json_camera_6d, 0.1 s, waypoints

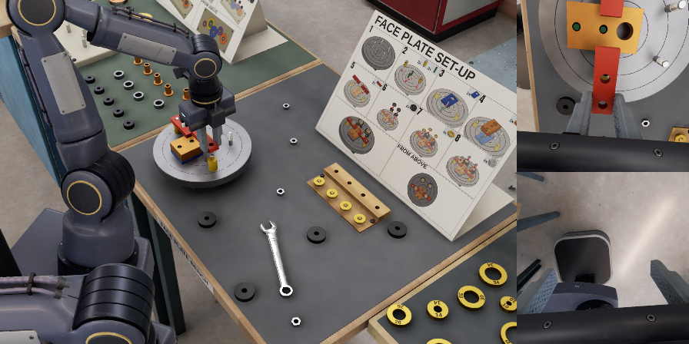R -134 290 754, 1 71 71, -36 66 -66, 110. L -104 -64 1361, 1 71 70, 82 -42 40, 24. Base. Camera 1046, -1 -71 -70
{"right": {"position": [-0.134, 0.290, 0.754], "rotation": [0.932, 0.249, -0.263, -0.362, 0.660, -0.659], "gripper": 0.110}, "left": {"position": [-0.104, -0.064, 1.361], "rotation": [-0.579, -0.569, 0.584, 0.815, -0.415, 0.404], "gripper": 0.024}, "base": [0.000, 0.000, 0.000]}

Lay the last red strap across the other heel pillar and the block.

{"right": {"position": [-0.134, 0.290, 0.754], "rotation": [0.932, 0.249, -0.263, -0.362, 0.660, -0.658], "gripper": 0.110}, "left": {"position": [-0.105, -0.058, 1.369], "rotation": [-0.579, -0.570, 0.583, 0.815, -0.415, 0.404], "gripper": 0.000}, "base": [0.000, 0.000, -0.001]}
